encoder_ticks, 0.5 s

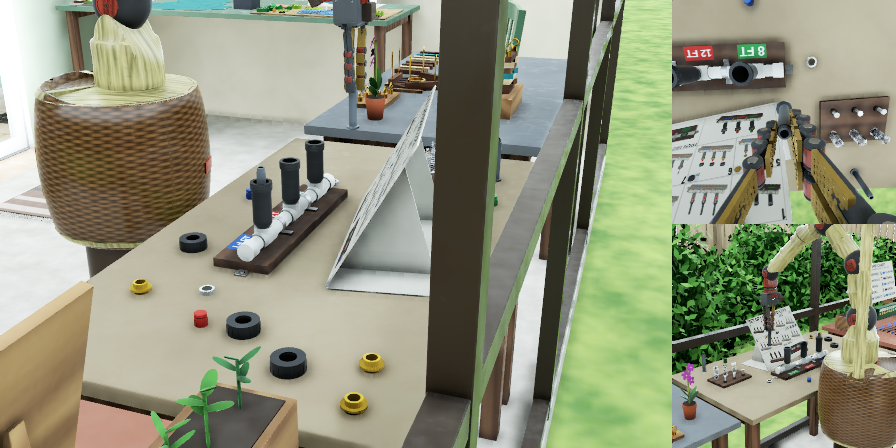R joints 14 8 28 96 1 47 1, 551 -126 261, 1 0 -100, 27 96 1, 15. Torso joints 274. Base. Camera 651 -1793 633, -8 92 -38, 100 8 -1
2206,2142,2361,3144,2055,2585,2063,15,274,0,0,2048

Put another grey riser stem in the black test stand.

2293,2068,2379,3227,2049,2564,1980,10,274,0,0,2048
